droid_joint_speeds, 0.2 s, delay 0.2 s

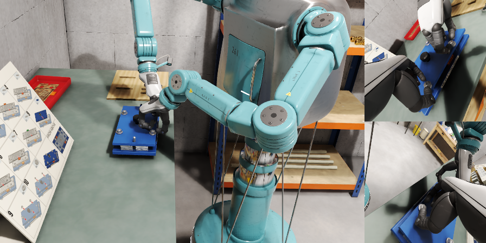R joints 117 30 -147 117 82 -4 5, 392 -98 61, 0 0 -100, 20 98 0, 8, tips 17 30 107, 18 64 108, 7 44 74. L joints 62 30 -76 110 44 -63 29, 444 14 60, -1 0 -100, -65 76 0, 8, tips 17 -30 106, 18 -64 108, 6 -43 74. Torso joints 315. Base. Camera 799 901 635, -40 -78 -49, -90 43 5

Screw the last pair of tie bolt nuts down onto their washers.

[-0.11, 0.12, 0.17, -0.01, 0.05, -0.17, -0.16, 0.91, 0.000, 0.000, 0.000, 0.000, 0.000, 0.000, 0.000, 0.000, 0.000, -0.13, -0.46, -0.03, -0.08, -0.69, -1.13, 1.37, 0.92, 0.000, 0.000, 0.000, 0.000, 0.000, 0.000, 0.000, 0.000, 0.000, -0.005, 0.000, 0.000, 0.00]
